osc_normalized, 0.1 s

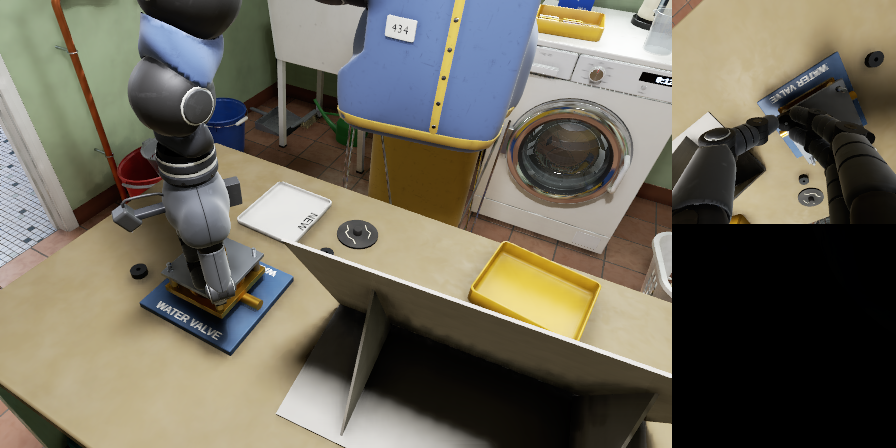R 773 -120 95, 0 0 -100, -68 -73 0, 13, tips 0 -18 176, 15 17 178, -15 18 178. Camera 1090 161 552, -71 -25 -66, -36 93 3

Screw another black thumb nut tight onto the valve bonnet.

[0.002, -0.005, 0.002, 0.003, -0.002, -0.265, 1.00, 0.000, 0.000, 0.000, 0.000, 0.000, 0.000, 0.000, 0.000, 0.000]
